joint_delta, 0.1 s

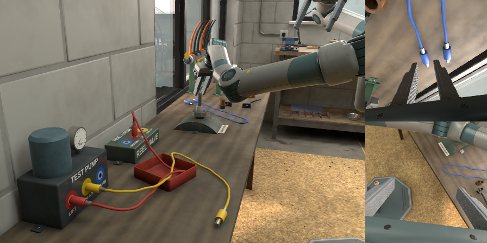R joints 102 32 -42 134 -62 94 38, 359 -53 381, 14 49 -86, 97 -26 1, 128. L joints 69 6 -53 67 41 -83 26, 846 -2 59, 47 -17 -87, 34 94 0, 32. Torso joints 634. Camera -134 1295 438, 61 -73 -31, -76 -64 1

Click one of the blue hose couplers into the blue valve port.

L490477493452468529528500
